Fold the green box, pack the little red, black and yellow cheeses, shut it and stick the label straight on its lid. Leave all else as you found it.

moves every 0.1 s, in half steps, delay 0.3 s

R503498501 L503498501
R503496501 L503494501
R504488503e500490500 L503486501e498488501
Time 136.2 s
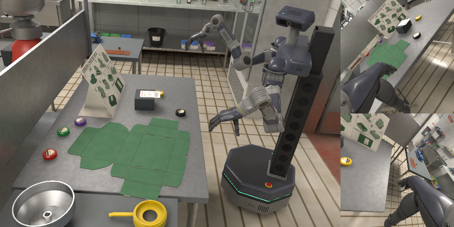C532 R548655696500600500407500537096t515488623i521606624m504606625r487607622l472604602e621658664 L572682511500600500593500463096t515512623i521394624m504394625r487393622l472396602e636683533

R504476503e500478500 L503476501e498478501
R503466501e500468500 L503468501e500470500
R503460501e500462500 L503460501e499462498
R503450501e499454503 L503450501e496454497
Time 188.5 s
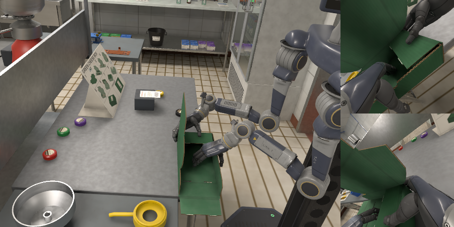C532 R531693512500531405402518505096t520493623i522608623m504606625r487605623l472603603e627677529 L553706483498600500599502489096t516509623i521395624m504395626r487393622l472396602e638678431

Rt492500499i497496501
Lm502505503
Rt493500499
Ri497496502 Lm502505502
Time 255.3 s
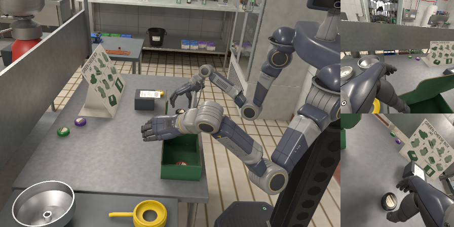C532 R526697585500600500400500502072t515504625i521590625m504590625r488591622l473591608e613677553 L502637444497575566600500504096t515512623i521394624m504394625r488393621l472396602e586653411

R503526501t500503500m500495500r500495500l500494500
R503524501t500503500i500495500m500495500r500495500
R503514501t500504500i500495500m500495500r500495500l500495500
Rt500504500i500495500m500495500r500495500l500495500
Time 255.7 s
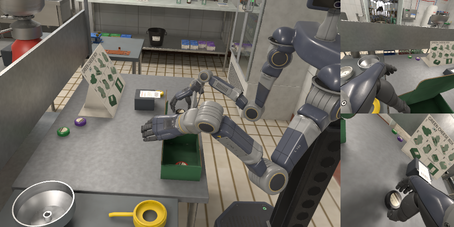C532 R526704585500600500400500502061t515508625i521584625m504583625r488584622l473581609e616678552 L502637444497575566600500504096t515512623i521394624m504394625r488393621l472396602e586653411

Rt500504500i500495500m500495500r500495500l500495500
Rt499500500i500499500m499500500r500495500l499500500
Rt500505500i500498500m500499500l500501500
Rt500510499i500497499m500499499
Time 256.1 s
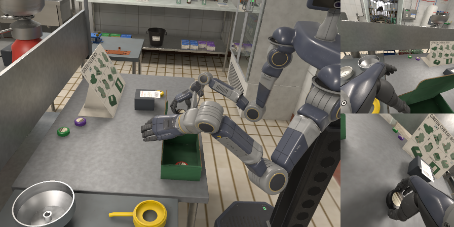C532 R526706585500600500400500502054t516510625i521579626m504579626r488578622l473575609e617678552 L502637444497575566600500504096t515512623i521394624m504394625r488393621l472396602e586653411

hold
Rt500510499i500495499m500496499r500498500l500499500
R502494499i500493499m500495499
R502470499i500493500
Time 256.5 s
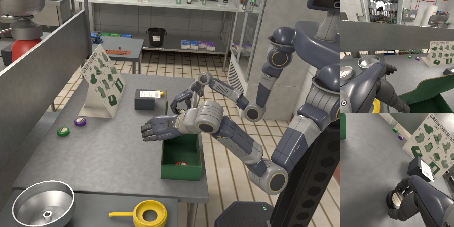C532 R526706585500600500400500502053t515512624i521580625m504580625r488575622l473576609e617678552 L502637444497575566600500504096t515512623i521394624m504394625r488393621l472396602e586653411

R502446495
R505438475
R510442453
R513452428
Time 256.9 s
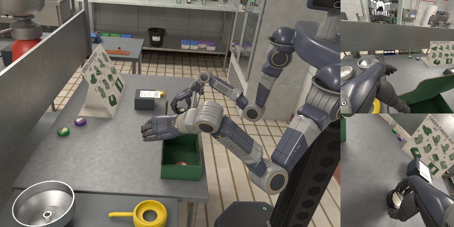C532 R526700584500600500400500502052t515512624i521579625m504579625r488573622l473575609e615678552 L502637444497575566600500504096t515512623i521394624m504394625r488393621l472396602e586653411

R518462411
R521468402
R519470403
R518470402
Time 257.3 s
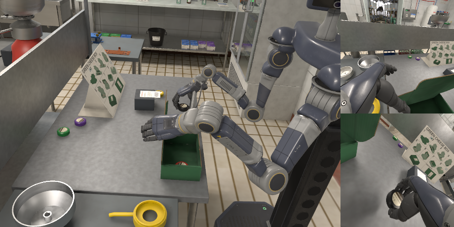C532 R528691572500600500400500502052t515512624i521579626m504579625r488573622l473575609e616678551 L502637444497575566600500504096t515512623i521394624m504394625r488393621l472396602e586653411

R516470403
R513476402
R508480400
R500488397
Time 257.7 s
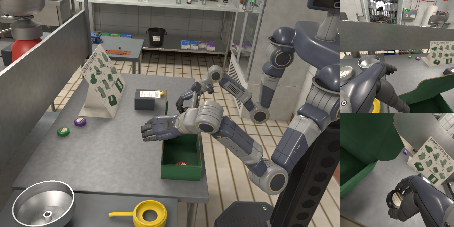C532 R532684550500600500400500502052t515512624i521579626m504579625r488573622l473575609e621678550 L502637444497575566600500504096t515512623i521394624m504394625r488393621l472396602e586653411

R492494399
R487500399
R486502400
R486502400t502509499
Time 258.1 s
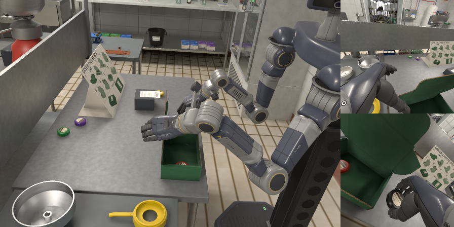C532 R533681527500600500400500502052t515512624i521579626m504579625r488573622l473575609e617678549 L502637444497575566600500504096t515512623i521394624m504394625r488393621l472396602e586653411

R486504400
R486504400
R487504406
R492502444
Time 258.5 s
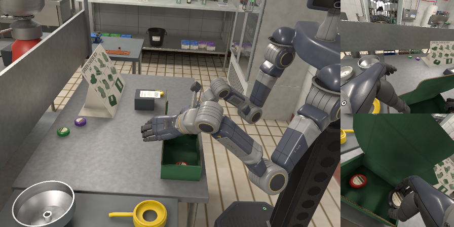C532 R530681505500600500400500502052t516512624i521579626m504579625r488573622l473575609e608676544 L502637444497575566600500504096t515512623i521394624m504394625r488393621l472396602e586653411

R498498483
Rt499509500
hold
hold
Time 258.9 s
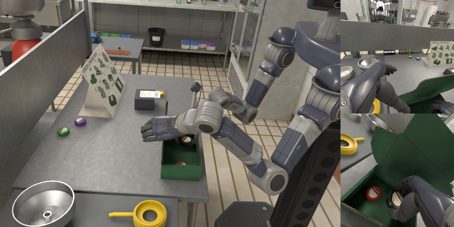C532 R527682488500600500400500502052t517512624i521579626m504578625r488573622l473575609e599672537 L502637443497575567600500504096t515512623i521394624m504394625r488393621l472396602e586653411

hold
R502500504
R503498505
hold
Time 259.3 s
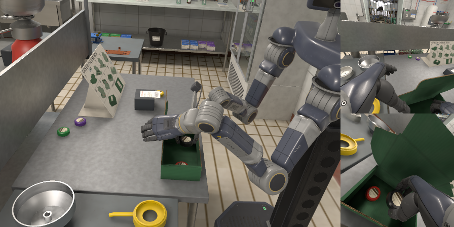C532 R527682488500600500400500502052t515511625i521578626m504578625r488573622l473575609e599672537 L502637444497575566600500504096t515512623i521394624m504394625r488393621l472396602e586653411

R502498504
hold
hold
R494528501
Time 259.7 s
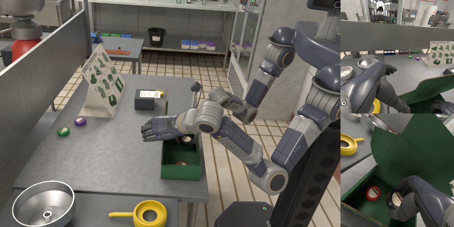C532 R527682489500600500400500502052t515511625i521578626m504578625r488573622l473575609e600672537 L502637444497575566600500504096t515512623i521394624m504394625r488393621l472396602e586653411

R487558502
R490574503
R495576503
R499560503
R502540504
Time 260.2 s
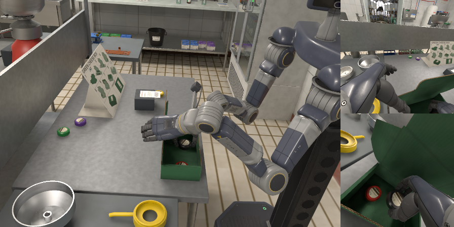C532 R525691489500600500400500502052t515511625i521578626m504578625r488573622l473575609e603674539 L502637444497575566600500504096t515512623i521394624m504394625r488393621l472396602e586653411

R503528501
R503524501
R503514501
hold
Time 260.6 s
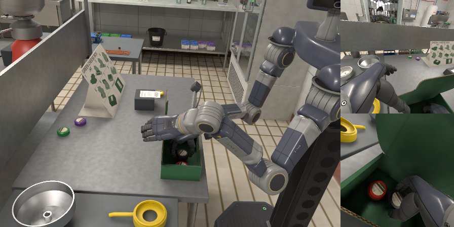C532 R524702489500600500400500502052t515511625i521578626m504578625r488573622l473575609e606675541 L502637444497575566600500504096t515512623i521394624m504394625r488393621l472396602e586653411

hold
Rt500507500i499496500m501498500
Rt500502500i500499500m500499500
Rt500499500i500501500m500501500r500501500l500501500
Rt500498500i500502500m500502500r500503500l500503500
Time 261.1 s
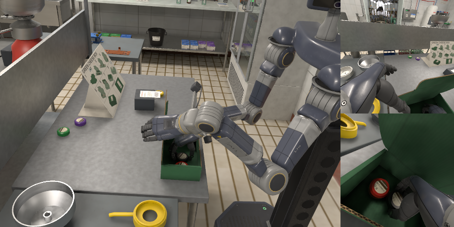C532 R525706489500600500400500502054t515510625i521579626m504579625r488573622l473575609e607675541 L502637444497575566600500504096t515512623i521394624m504394625r488393621l472396602e586653411

Rt500497500i500503500m500503500r500504500l500504500
Rt500496500i500504500m500504500r500505500l500505500
Rt500492500i500510500m500510500r500514500l500513500
Rt500494500r500514500
Rr500512500
Rl500504499
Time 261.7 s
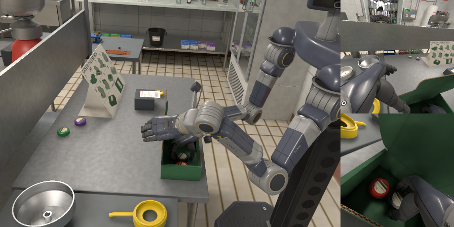C532 R525706489500600500400500502063t515506625i521584626m504584625r488580622l473583610e607675541 L502637444497575566600500504096t515512623i521394624m504394625r488393621l472396602e586653411

R501494502t500500499
R501466502t500501500
R504432503
R509410504
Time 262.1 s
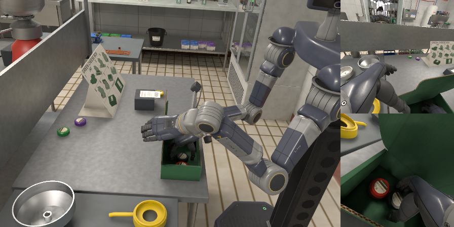C532 R525706489500600500400500502073t515502625i521590626m504590625r488591622l473591609e607675541 L502637444497575566600500504096t515512623i521394624m504394625r488393621l472396602e586653411

R513406513
R519428547500502500500
R521458581500504500500
R521482599502504499500
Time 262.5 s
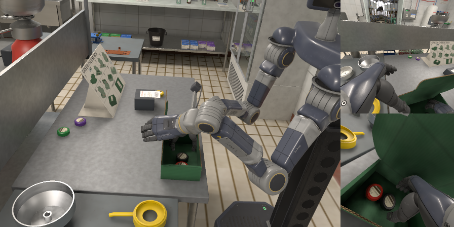C532 R525690489500600500400500502072t515503625i521590626m504590625r488592622l472593608e603674539 L502637444497575566600500504096t515512623i521394624m504394625r488393621l472396602e586653411

R520494606502504499500
R518500607500504500500
R517500606500504500500
R519500605500504500500
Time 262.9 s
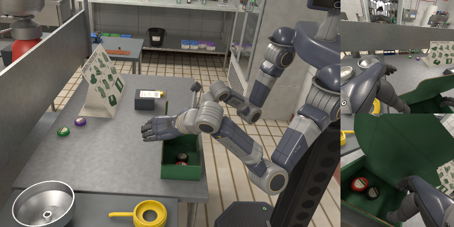C532 R530682510500600500400500505072t515503625i521590626m504590625r488592622l472593608e609676545 L502637444497575566600500504096t515512623i521394624m504394625r488393621l472396602e586653411

R519500605500504500500
R519498605502504499500
R519498605502504499500
R520500606500506500500
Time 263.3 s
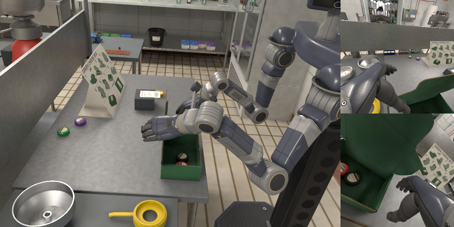C532 R533682531500600500400500507072t515503625i521590626m504590625r488592622l472593608e617678548 L502637444497575566600500504096t515512623i521394624m504394625r488393621l472396602e586653411

R517500606
R519498605500504500500
R519498605500504500500
R519498605502504499500
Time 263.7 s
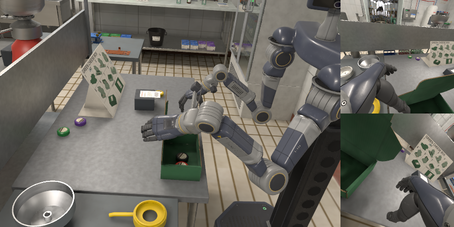C532 R537682557500600500401500511072t515503625i521590626m504590625r488592622l472593608e623679549 L502637444497575566600500504096t515512623i521394624m504394625r488393621l472396602e586653411

R519500605502504499500
R517500606500504500500
R513500606500506500500
R498502604500506500500
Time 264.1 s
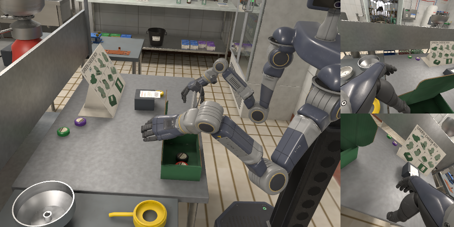C532 R541682580500600500401500514072t515503625i521590626m504590625r488592622l472593608e619678550 L502637444497575566600500504096t515512623i521394624m504394625r488393621l472396602e586653411

R482508598502506499500
R457514589503506501500
R437518576501508502500
R426520566500508500500
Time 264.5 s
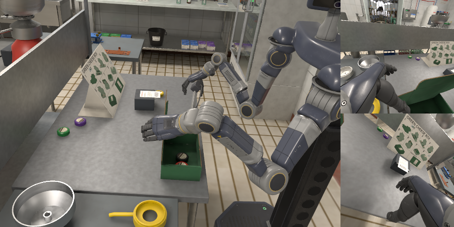C532 R540683603500600499402500518072t515503625i521590626m504590625r488592622l472593608e608676556 L502637444497575566600500504096t515512623i521394624m504394625r488393621l472396602e586653411

R418522559502508499500
R414522556503508501500
R413522555503508501500
R413522555503508501500
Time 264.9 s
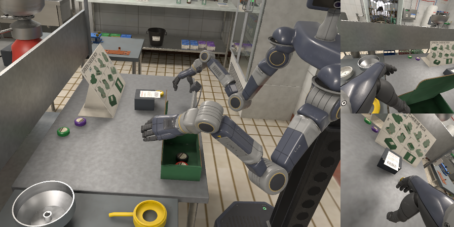C532 R524687619501600499403501523072t515503625i521590626m504590625r488592622l472593608e595670565 L502637444497575566600500504096t515512623i521394624m504394625r488393621l472396602e586653411

R415522554502508504500
R417520553502508504500
R421520548503508501500
R448512530503506501500
